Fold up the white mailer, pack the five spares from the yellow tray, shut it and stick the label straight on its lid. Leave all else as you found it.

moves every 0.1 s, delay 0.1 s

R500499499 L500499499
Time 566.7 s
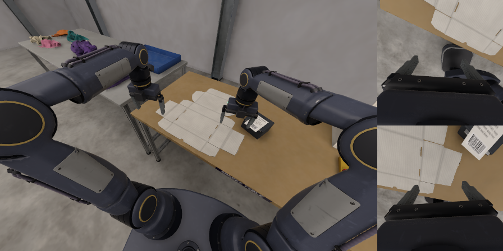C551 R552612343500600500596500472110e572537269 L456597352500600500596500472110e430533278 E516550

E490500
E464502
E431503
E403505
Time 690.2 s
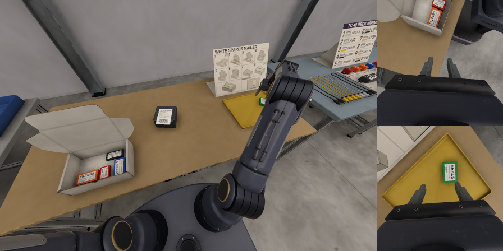C552 R623627409512593535594500467074e573561324 L355601258529594518553500415036e413533231 E482552

R515499505501501500500
R501497501
hold
R500500500
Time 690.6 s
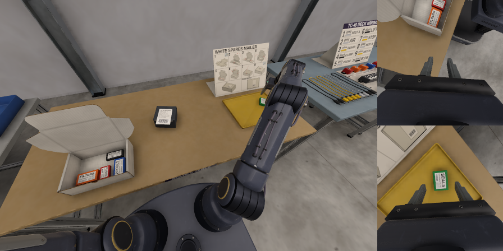C552 R627627411512593535594500467074e576565326 L355601258529594518553500415036e413533231 E482552

R503516503
R507536508500500500497
R507543510
R505534507
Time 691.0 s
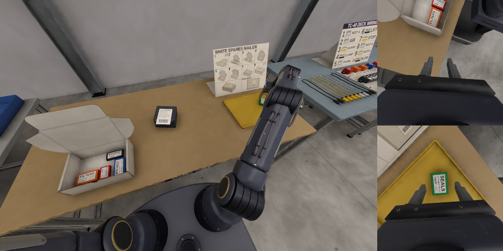C552 R629637413512593535594500466074e577569329 L355601258529594518553500415036e413533231 E482552

R502520503
R501507500
R500500500501500499497
R499498500500500499497
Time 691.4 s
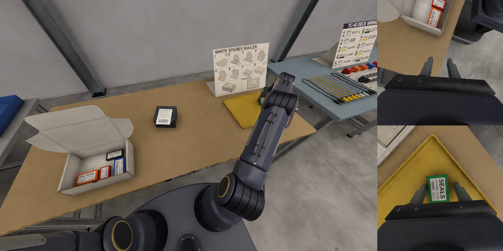C552 R630645415512593536594500467070e578575331 L355601258529594518553500415036e413533231 E482552

R499498499500500500500
R500499499500500501497
hold
R500499499500500500497
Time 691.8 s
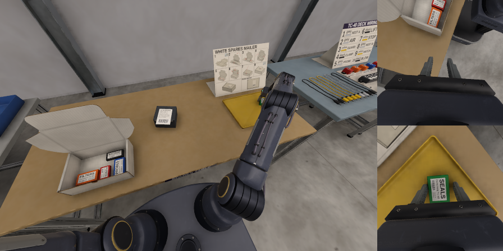C552 R629645415512593535594501467065e579575331 L355601258529594518553500415036e413533231 E482552

R500499499
R500499499500500500497
hold
R500499499500500500497
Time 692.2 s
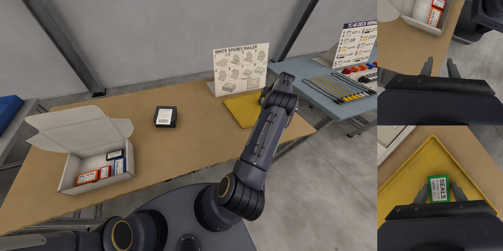C552 R629645415512593535594500467059e578575331 L355601258529594518553500415036e413533231 E482552

hold
R500499499500500499497
hold
R500499499501500500497
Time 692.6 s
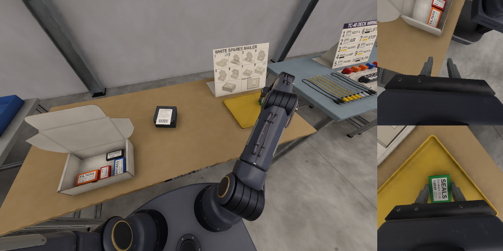C552 R630645415513593535594500467053e578575331 L355601258529594518553500415036e413533231 E482552

R500499499
R500498499500500500497
R500483499
R500464499
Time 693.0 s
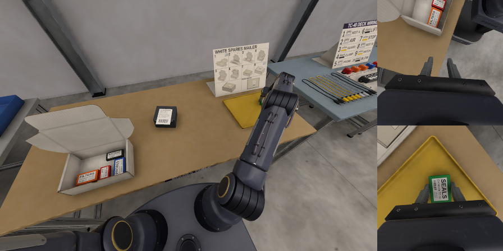C552 R629643415513593535594500467052e578574331 L355601258529594518553500415036e413533231 E482552

R500466499
hold
hold
hold
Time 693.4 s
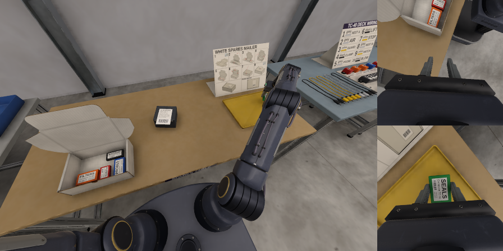C552 R630635415513593535594500467052e578572330 L355601258529594518553500415036e413533231 E482552

hold
hold
R499498499
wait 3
R481497489500499500500
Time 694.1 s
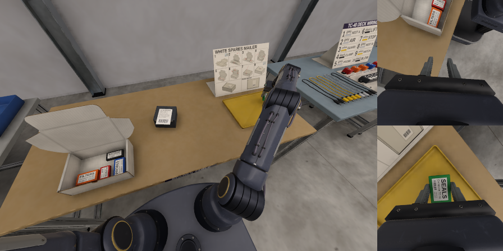C552 R629634415513593535594500467052e578572330 L355601258529594518553500415036e413533231 E482552

R462496479500498500500
R451493473500497500500e472452475
R445494470500496500500e472455471
R441494467500496501500e474459466
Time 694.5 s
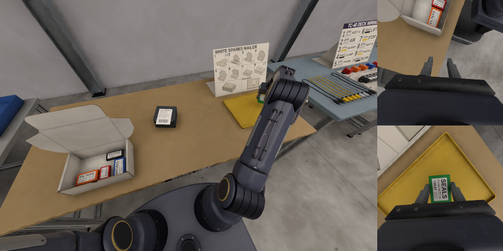C552 R613633406512593536595500470052e567552319 L355601258529594518553500415036e414533231 E482552

R440495466499496501500e479465465
R439495466499496500500
R439495466499496500500
R439495466499496501500
